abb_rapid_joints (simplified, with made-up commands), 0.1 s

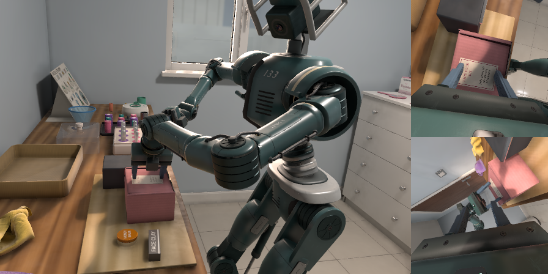R joints 76 84 -113 131 -127 -15 114, 384 -161 188, 54 82 -18, -31 -1 -95, 50. L joints 73 30 -86 101 -96 59 -22, 441 -14 112, 4 -51 -86, -100 -1 -4, 69. Torso joints 408. Base. Camera 534 935 545, -25 -92 -31, -97 24 7
T_ROB_R: MoveAbsJ [76.2,83.8,-112.7,130.8,-127.2,-15.4,114.0], v10, fine, tool0;
T_ROB_R: g_MoveTo 50.3;
T_ROB_L: MoveAbsJ [73.0,30.2,-85.6,101.2,-96.3,59.4,-22.1], v10, fine, tool0;
T_ROB_L: g_MoveTo 69.3;
Set_torso [408.3];
Set_base [0.0,0.0,0.0];

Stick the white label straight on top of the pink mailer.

T_ROB_R: MoveAbsJ [76.3,83.7,-112.7,130.7,-127.3,-15.4,114.2], v10, fine, tool0;
T_ROB_L: MoveAbsJ [72.8,29.9,-85.7,100.6,-96.1,59.4,-22.4], v30, fine, tool0;
T_ROB_L: g_MoveTo 70.3;
